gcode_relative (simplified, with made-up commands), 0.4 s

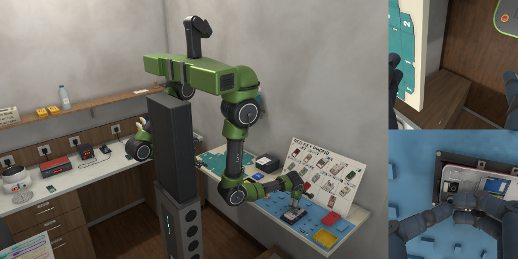R 456 -264 929, 5 2 -100, -96 -29 -5, 0, tips 0 -9 129, 12 8 131, -12 6 130. L 160 232 1010, 45 6 -89, -88 -13 -45, 126, tips 0 75 145, 12 -74 147, -12 -74 147. Base. Camera -588 -930 1931, 49 77 -41, 83 -56 -6

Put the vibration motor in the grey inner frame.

T1 G91 G1 X-0.3 Y0.3 Z-1.7
T1 M100 (index) 0.0 1.9 1.0
